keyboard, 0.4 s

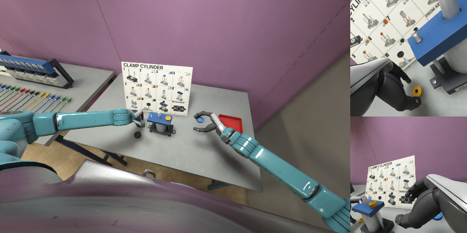R 104 479 308, -84 50 23, 15 -19 97, 46, tips 15 16 124, 21 77 125, 4 77 125. L -206 594 385, 0 100 0, -7 0 -100, 25, tips 15 -19 124, 15 -74 125, 7 -43 74. Base. Head 14 54. Camera 634, 0 81 58, 100 0 0

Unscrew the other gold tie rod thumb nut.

R> x1 L> d1 r91 e7
